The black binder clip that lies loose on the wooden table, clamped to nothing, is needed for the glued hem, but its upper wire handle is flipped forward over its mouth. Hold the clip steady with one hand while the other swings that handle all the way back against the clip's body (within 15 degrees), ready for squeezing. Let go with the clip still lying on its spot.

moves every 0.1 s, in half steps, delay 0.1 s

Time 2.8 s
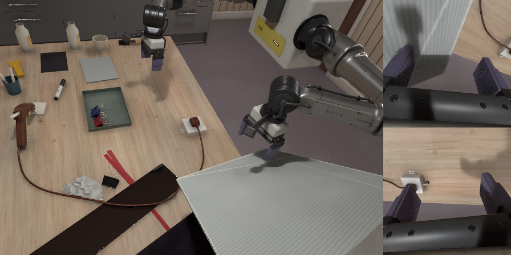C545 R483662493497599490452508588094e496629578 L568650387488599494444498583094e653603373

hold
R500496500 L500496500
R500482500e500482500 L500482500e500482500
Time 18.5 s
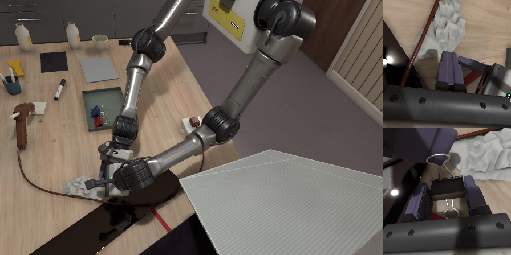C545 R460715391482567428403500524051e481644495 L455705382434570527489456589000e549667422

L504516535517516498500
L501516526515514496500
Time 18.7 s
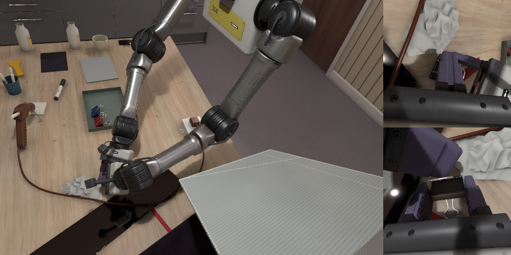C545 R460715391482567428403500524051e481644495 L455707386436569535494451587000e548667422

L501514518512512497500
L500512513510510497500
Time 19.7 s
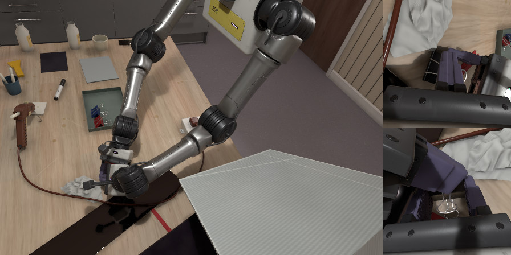C545 R460715391482567428403500523051e481644495 L455710390442567546500443582000e545665420

L495478484
L493474482
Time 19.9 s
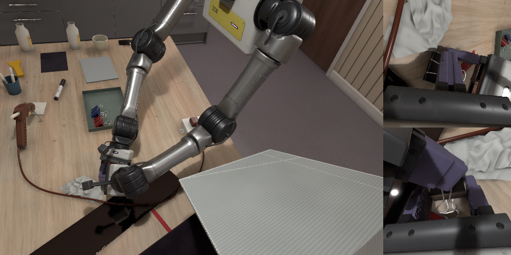C545 R460715391482567428403500523059e481644495 L455709388442567546500443582000e545664419

L493472482500502500500
R500498503 L495472484500502500540
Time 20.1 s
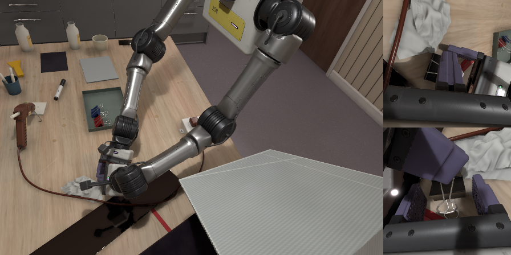C545 R460715391483567428403500523077e481644495 L454706387441567546500443582000e544664417

R504484511500498500500 L495470484498500499540
R506468522501494498500 L495468486500500500540
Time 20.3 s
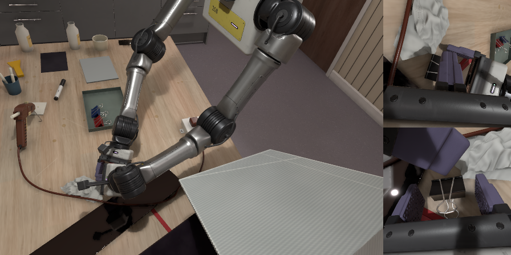C545 R460715391483567428403500523080e480644495 L454703385442567547501443582000e543663416

R506450532501492498500e437490558 L493468490501500498540e488492496
R508438533503488500500 L493470490501500498540
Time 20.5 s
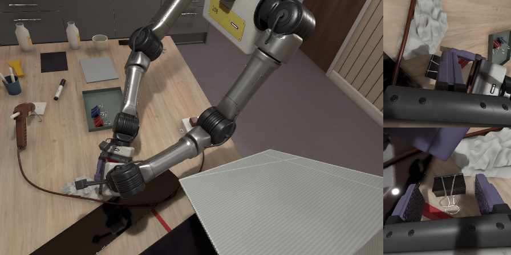C545 R461712393484568428402500522080e476645500 L453700383442567546501443582002e543662414

R509434532503488500500 L492468491500500500540
R510436527503488500500 L496468489500500500535
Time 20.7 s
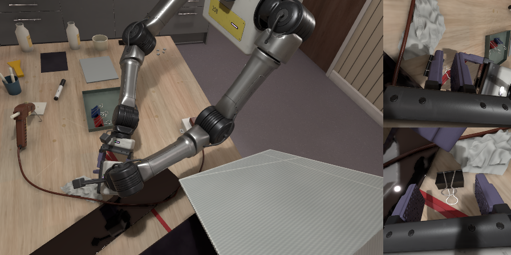C545 R462705397487568428402500518080e469643506 L453696382442567547500443582020e541661414

R509444522501490498500 L496474492
R505456516501492498500 L496480495
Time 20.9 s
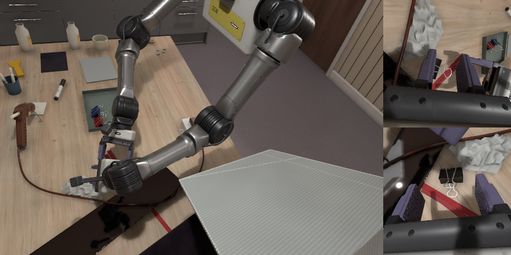C545 R463698400490569428401500514080e464640511 L452693381442567547500443582038e541660413

R503476510 L497488498
R500490503500498500500 L501496498
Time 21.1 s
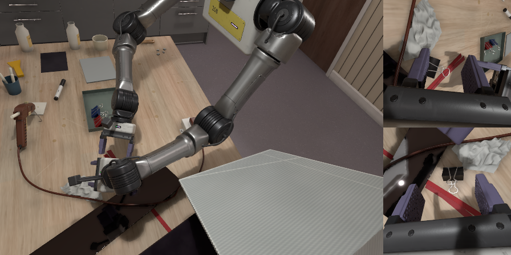C545 R463694402492569428401500511080e460638513 L452691381442567547500443582055e540660413

R501498498
hold
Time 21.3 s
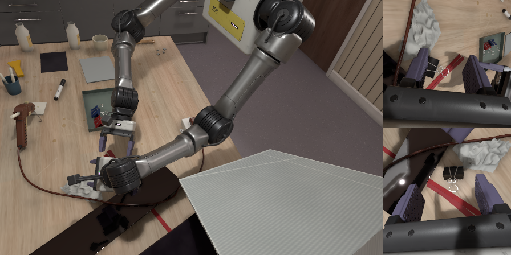C545 R463692402493569428401500510080e459637514 L452690381442567547500443582055e540660413

hold
hold
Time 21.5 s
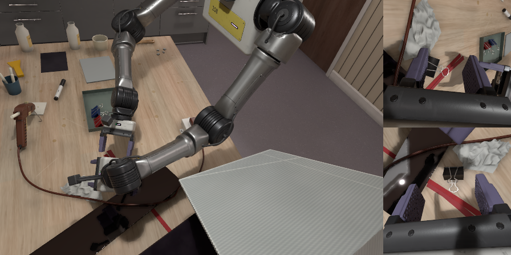C545 R463692402493569428401500510080e460637514 L452690380442567547500443582055e541660413

hold
hold
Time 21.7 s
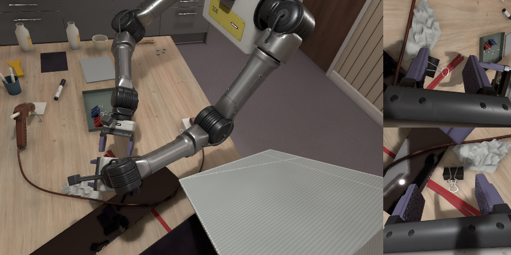C545 R463692402493569428401500510080e460637514 L452690380442567547500443582055e541660413

hold
hold
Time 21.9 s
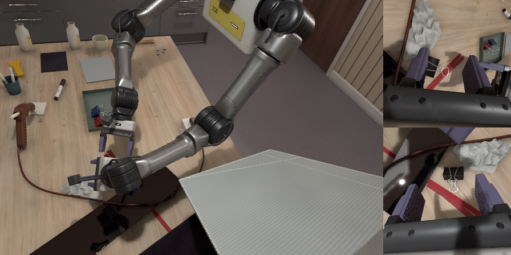C545 R463692402493569428401500510080e460637514 L452690380442567547500443582055e541660413

hold
hold
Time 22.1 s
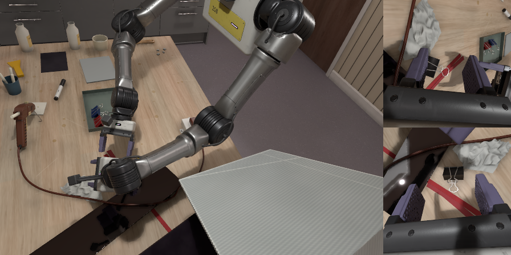C545 R463692402493569428401500510080e460637514 L452690380442567547500443582055e541660413

done
